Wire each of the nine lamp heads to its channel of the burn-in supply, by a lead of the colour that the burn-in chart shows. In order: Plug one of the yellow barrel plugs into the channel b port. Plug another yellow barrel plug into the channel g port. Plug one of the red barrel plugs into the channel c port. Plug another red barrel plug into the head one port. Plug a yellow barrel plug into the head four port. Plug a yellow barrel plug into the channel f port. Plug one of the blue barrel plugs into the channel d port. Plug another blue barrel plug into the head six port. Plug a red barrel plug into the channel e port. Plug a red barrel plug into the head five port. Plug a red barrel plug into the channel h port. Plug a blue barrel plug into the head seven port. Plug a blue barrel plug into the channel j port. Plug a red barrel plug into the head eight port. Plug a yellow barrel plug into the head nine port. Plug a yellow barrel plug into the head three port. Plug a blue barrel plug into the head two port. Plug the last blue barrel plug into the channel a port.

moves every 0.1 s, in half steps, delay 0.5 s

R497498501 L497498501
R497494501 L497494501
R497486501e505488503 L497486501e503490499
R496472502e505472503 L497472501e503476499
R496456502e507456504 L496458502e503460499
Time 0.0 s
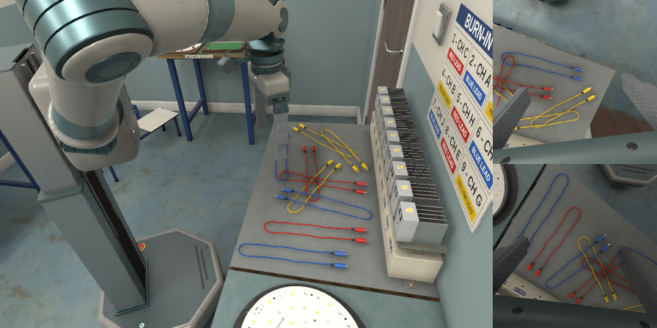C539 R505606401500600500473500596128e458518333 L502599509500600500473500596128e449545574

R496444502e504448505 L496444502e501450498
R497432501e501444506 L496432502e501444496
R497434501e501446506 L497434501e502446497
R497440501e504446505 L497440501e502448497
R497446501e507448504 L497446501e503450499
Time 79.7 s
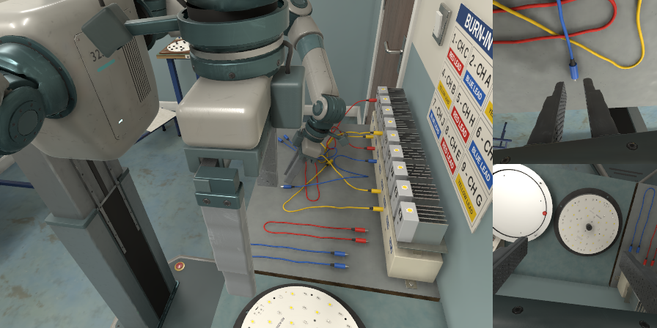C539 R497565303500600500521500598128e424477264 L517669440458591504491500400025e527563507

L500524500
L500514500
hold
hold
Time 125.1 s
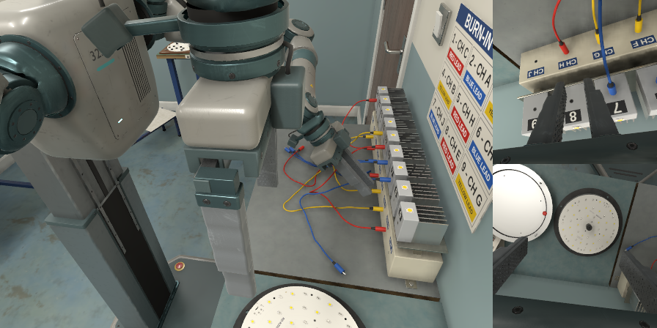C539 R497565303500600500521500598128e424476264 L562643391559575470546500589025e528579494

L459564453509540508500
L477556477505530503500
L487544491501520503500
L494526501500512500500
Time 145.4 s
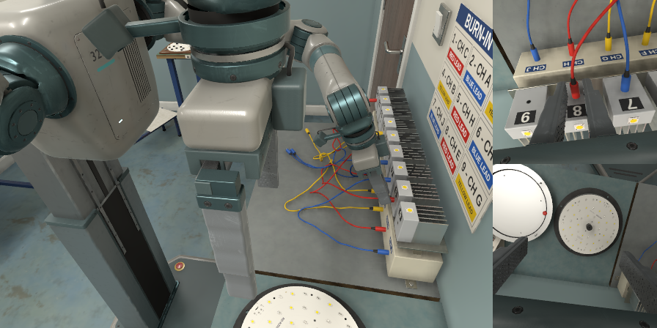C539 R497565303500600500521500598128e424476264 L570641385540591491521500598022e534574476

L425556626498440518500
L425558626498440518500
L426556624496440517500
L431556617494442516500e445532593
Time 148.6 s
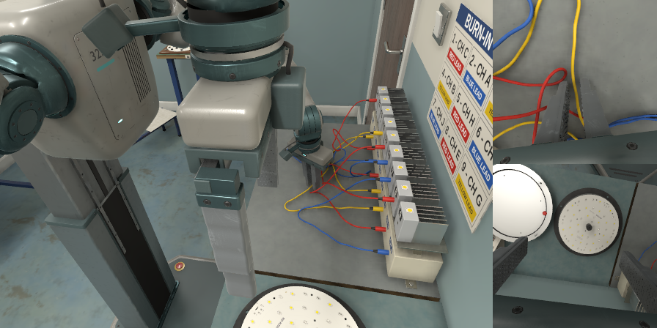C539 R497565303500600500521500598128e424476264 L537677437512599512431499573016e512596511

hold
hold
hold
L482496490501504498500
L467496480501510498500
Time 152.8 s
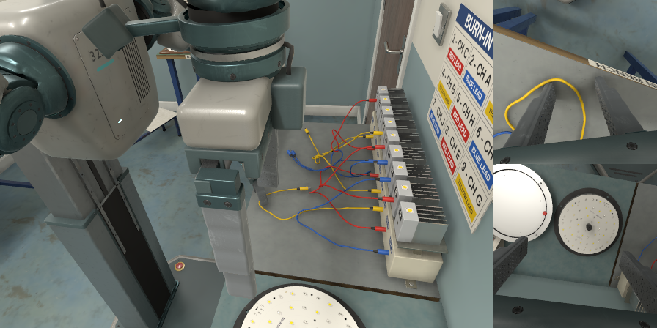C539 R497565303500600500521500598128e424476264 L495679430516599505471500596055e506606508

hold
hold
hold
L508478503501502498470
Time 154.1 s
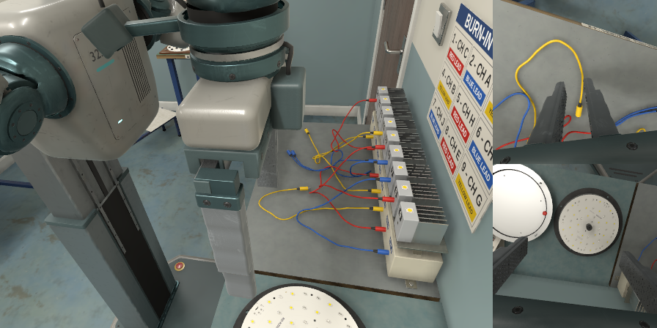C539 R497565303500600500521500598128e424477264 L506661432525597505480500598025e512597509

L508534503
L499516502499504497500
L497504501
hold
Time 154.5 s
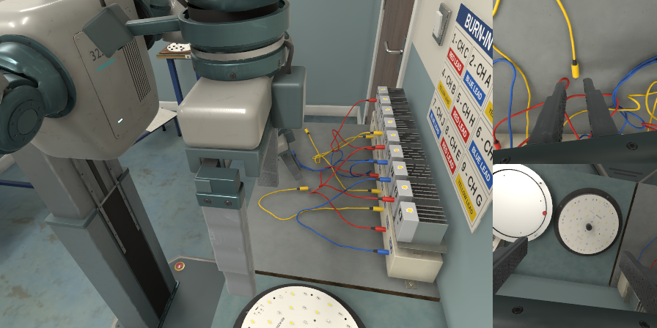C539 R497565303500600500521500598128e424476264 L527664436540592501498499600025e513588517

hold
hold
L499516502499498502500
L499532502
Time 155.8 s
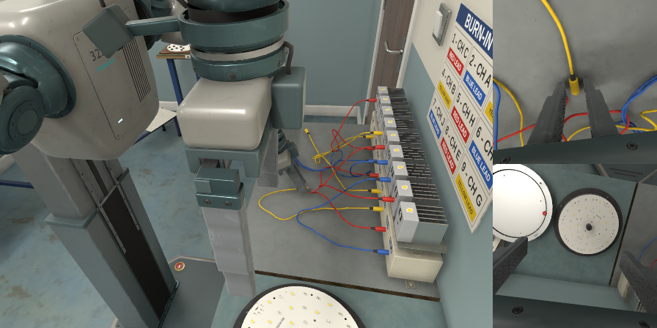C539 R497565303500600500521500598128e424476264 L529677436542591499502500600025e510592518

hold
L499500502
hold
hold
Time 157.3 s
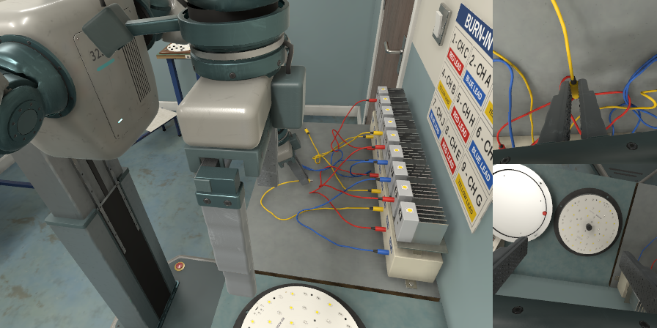C539 R497565303500600500521500598128e424476264 L531666432541591498504500600011e513588516

L546474364500510500500e537488373
L546482360499510497500e529490375
L547482363498510499500e522488378
L549482374498510499500e516486387
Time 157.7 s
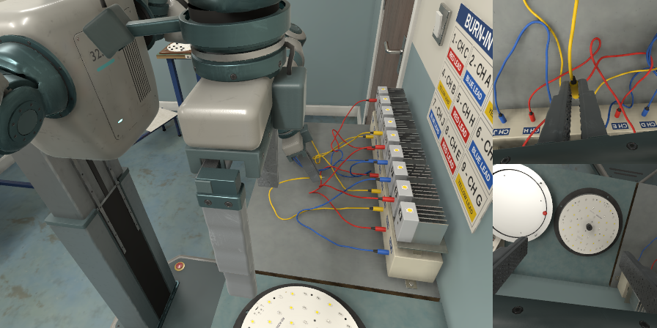C539 R497565303500600500521500598128e424476264 L537650416541591496509500600011e524582502

L551482392498510499500e511486406
L558490418e505488431
L562496443497506498500e502490453
L561502467
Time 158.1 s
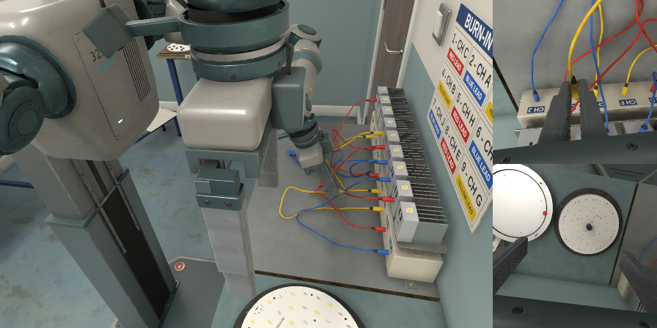C539 R497565303500600500521500598128e424476264 L545645393540591495514499599011e531579480

L553504483498504499500
L533504494
hold
hold
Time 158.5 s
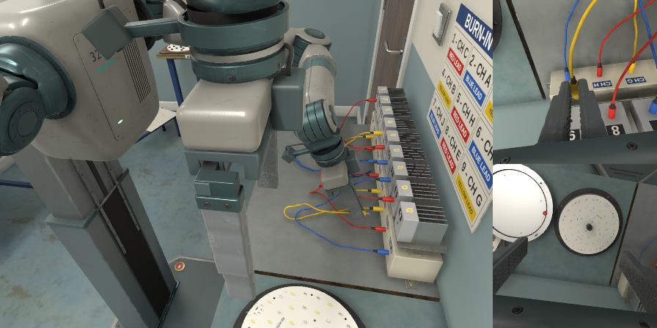C539 R497565303500600500521500598128e424476264 L553642373540591493519499598011e534577462

hold
hold
hold
hold
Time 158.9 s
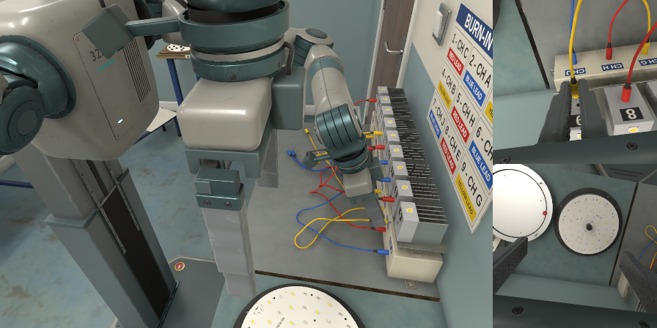C539 R497565303500600500521500598128e424476264 L563643368540591491521500598011e534575459

L498498506
hold
L497498505
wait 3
L506498499
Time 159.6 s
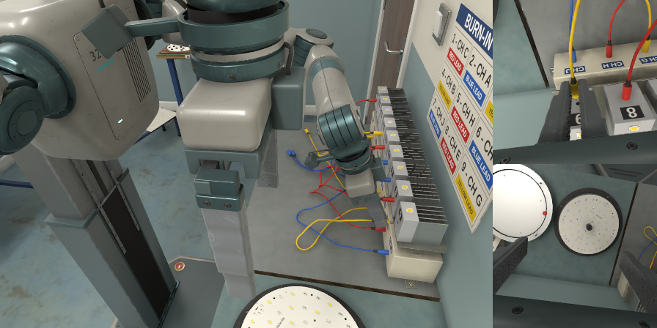C539 R497565303500600500521500598128e424476264 L563643368540591491521500598011e534576459

L511498498499500497500
L514496497
L516496498
L516496498
L516496498
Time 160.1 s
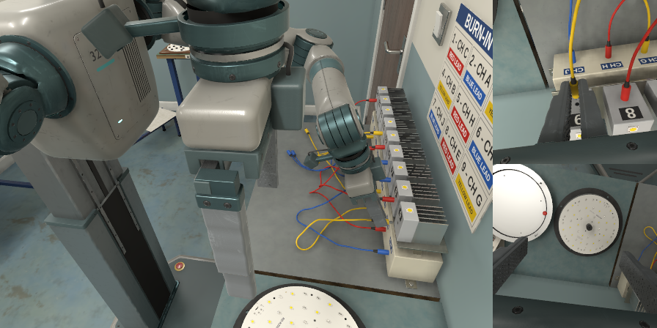C539 R497565303500600500521500598128e424476264 L563643368540591491521500598011e534576459

L516498498
L518496498
L521496497
L521496497
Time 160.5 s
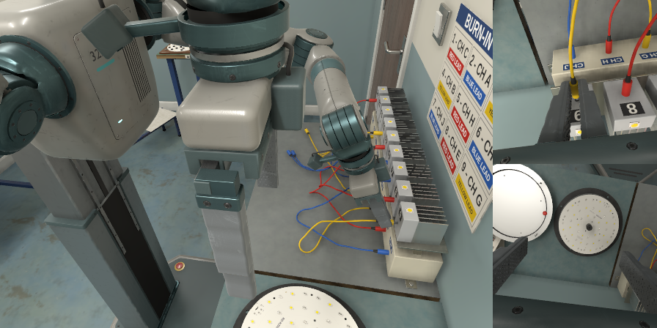C539 R497565303500600500521500598128e424476264 L566643367541591491521500598011e534575458

hold
hold
L504498501
L496500502
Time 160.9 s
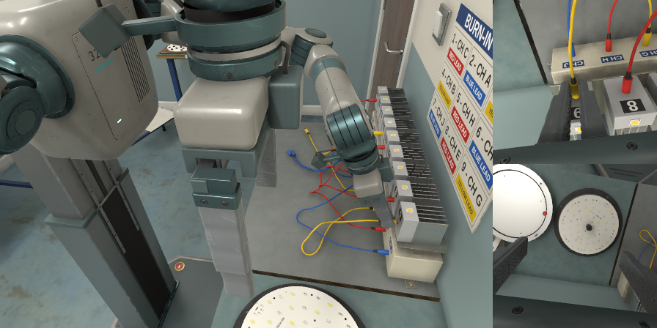C539 R497565303500600500521500598128e424476264 L567643367540591492521500598011e534575457

L495500504
hold
hold
hold
L495498504500500500511
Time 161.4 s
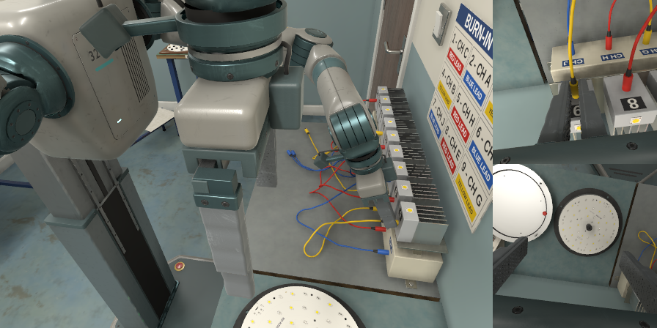C539 R497565303500600500521500598128e424476264 L568643367540591492521500598011e534575457

hold
L496498502
hold
L492488504
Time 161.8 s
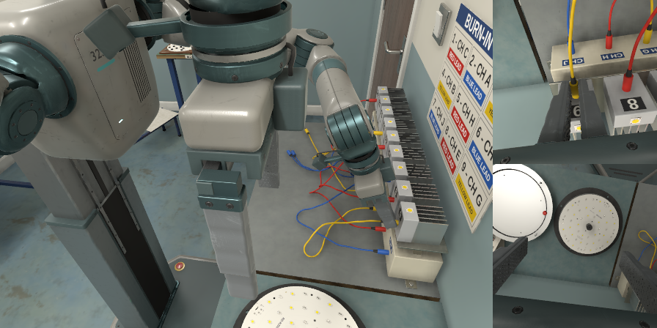C539 R498565303500600500521500598128e424476264 L568643367542591491521500598011e534575458

L482470509e506482506
L473458523
L468460541
L471476572499496502503
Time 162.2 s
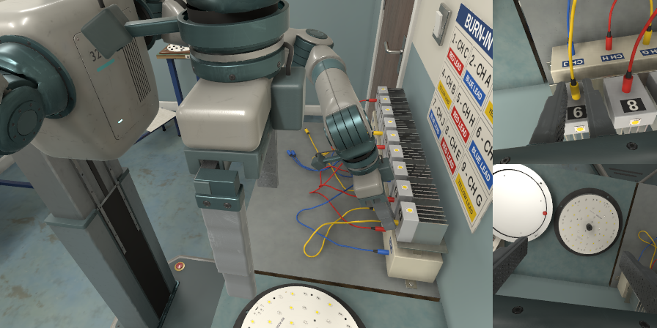C539 R497565303500600500521500598128e424476264 L567643367542591491521500598022e534576458

L475496601501494503500
L480514629501490503500e490506611
L481522642501486503500e483508621
L481526649501482503500e475508626
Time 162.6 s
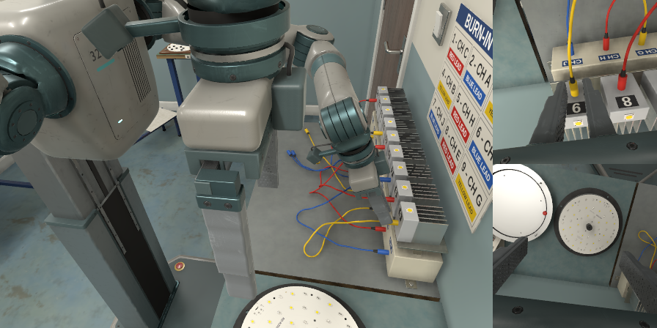C539 R497565303500600500521500598128e424476264 L564639369542590491521500598022e534573459

L481526649501480503500e468510623
L480526651501478503500e462508621
L480526651501474503500e457506618
L480526651501470503500e452504610
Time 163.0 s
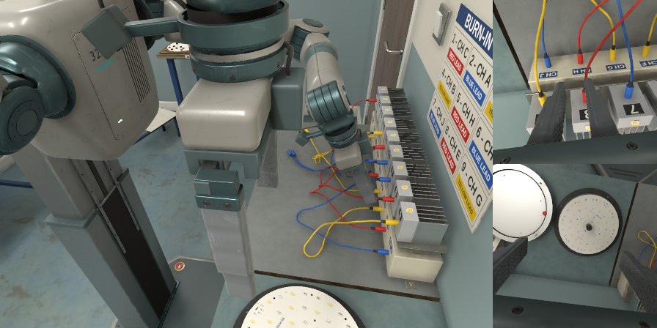C539 R497565303500600500521500598128e424476264 L561638386541591493518500598025e534573473

L483526650502466501500e449500608
L481526649502460501500
L480526651501456503500
L480524651501450503500
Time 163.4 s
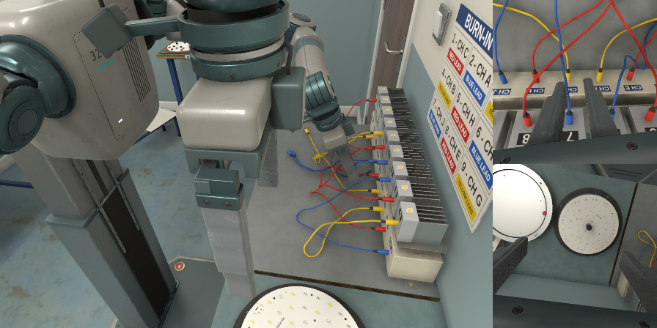C539 R497565303500600500521500598128e424476264 L558643411541591497506501600025e529575495

L482524652501444503500
L480526651501440503500e442492575
L480526651502436501500e443488570
L480524651500432500500e443488563
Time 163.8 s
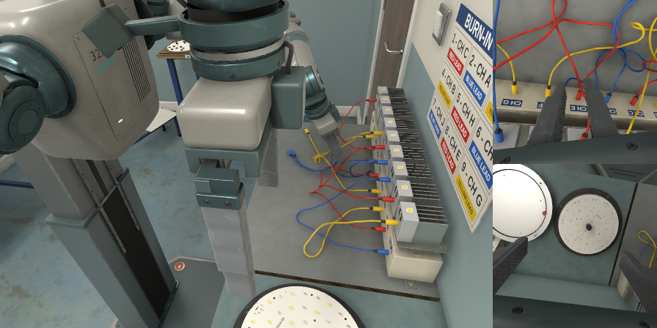C539 R497565303500600500521500598128e424477264 L555648437539592506485500599025e520575515

L479524650500428500500e444488558
L479526650499424502500e447486554
L480524648499420502500e450484549
L480524648499418502500e452486542
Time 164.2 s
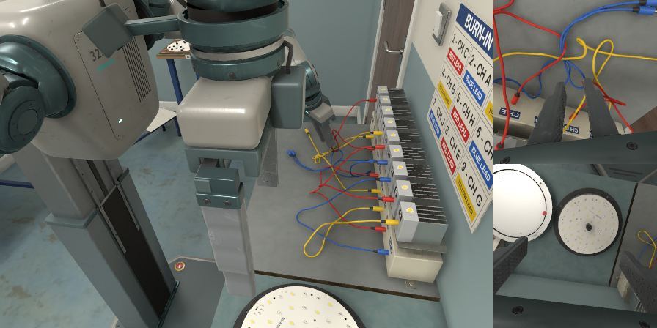C539 R497565303500600500521500598128e424477264 L552652463534592518454500589025e509575530

L481524646500416500500e458482537
L481530632500416500500
L484538605500420500500
L488544571500432500500
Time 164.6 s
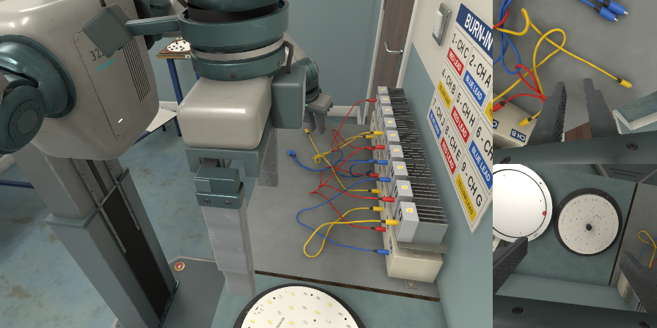C539 R497565303500600500521500598128e424476264 L548657488523593530421500561025e499572541

L493544536500446500500
L495536514501464498500
hold
L498506499
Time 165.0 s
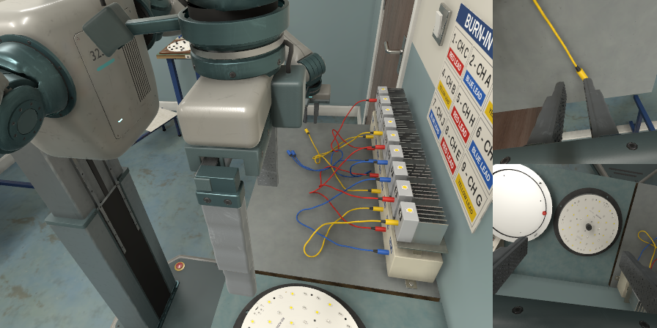C539 R497565303500600500521500598128e424476264 L545662512505593536401500516025e491569549

hold
L498498499500500500500
L498498499
L498500499
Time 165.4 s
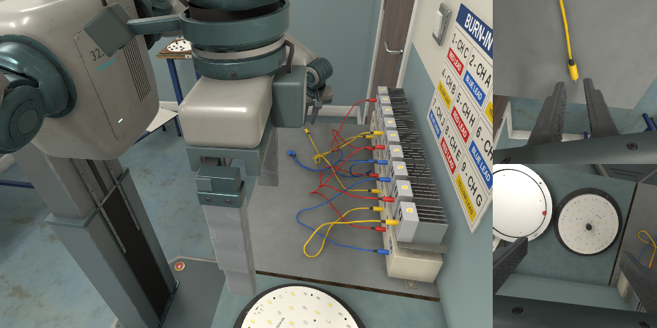C539 R498565303500600500521500598128e424476264 L544669519494593536401500485025e491572548

L499514497504500501500
L498528496509500501500
L498538496
L497538498506500502500
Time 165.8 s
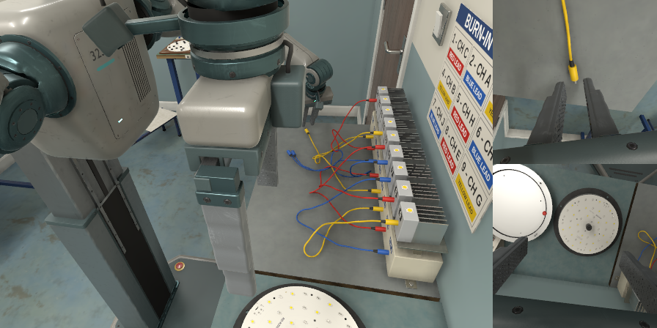C539 R497565303500600500521500598128e424476264 L544670519494593536401500483025e491573547

L498532499
L498524499
hold
L498504499
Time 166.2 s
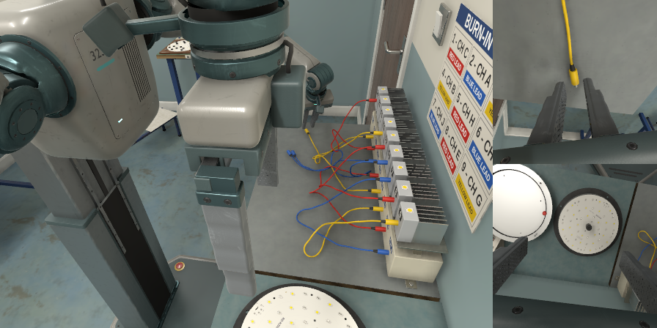C539 R497565303500600500521500598128e424476264 L544673519493592539401500483025e492575546

hold
L498498499501500498475
hold
hold
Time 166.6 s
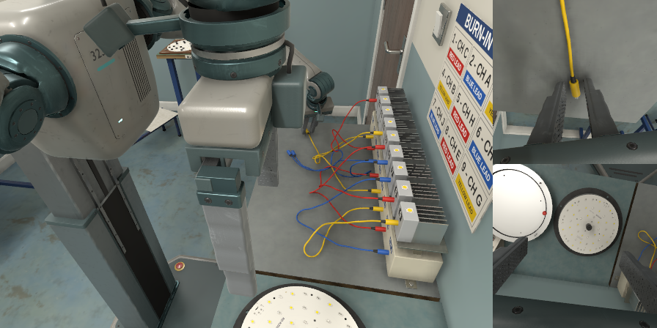C539 R497565303500600500521500598128e424476264 L545678519492591540401499483025e494578543

hold
hold
hold
hold
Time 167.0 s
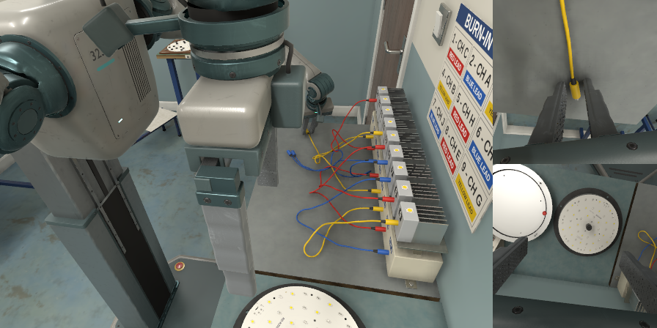C539 R497565303500600500521500598128e424476264 L545679519493591541401500483012e494579543

hold
L497498498
L498498496
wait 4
L499474502500510500500
L499450502500524500500
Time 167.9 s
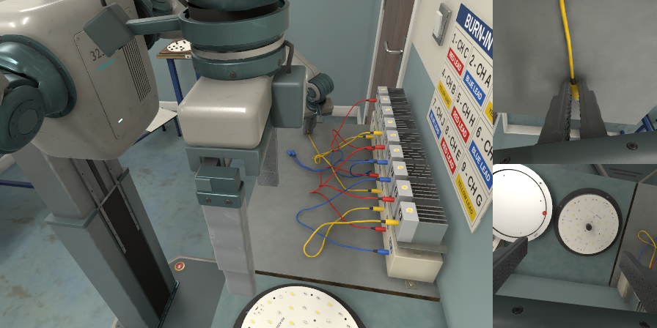C539 R497565303500600500521500598128e424476264 L544679518493591541401500483011e494579543

L499426502500538500500
L499412497500548500500e478446536
L507392490500566500500e473436540
L520378475500584500500
L537386448500598500500
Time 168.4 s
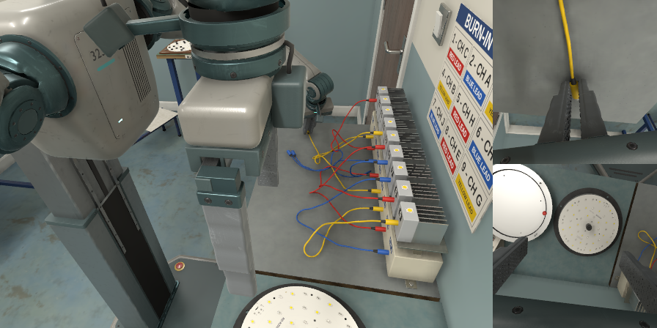C539 R498565303500600500521500598128e424476264 L545677518494591541401500486011e494579543

L556408420500604500500
L573440395500600500500
L585466381500596500500
L589478375501594498500e552506463
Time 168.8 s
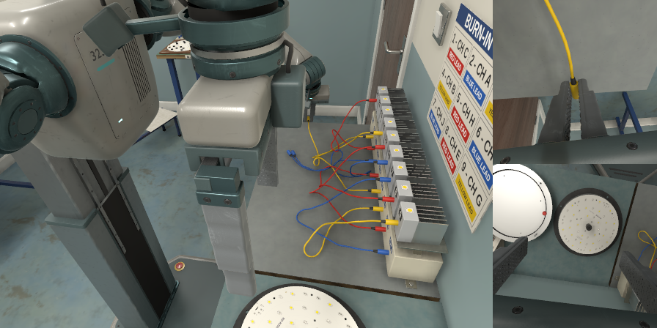C539 R497565303500600500521500598128e424476264 L546661517508591541402501518011e490570549

L591478376499596497500e548502465
L588474388499598497500e542492470
L582472403498594499500
L581478427498580499500
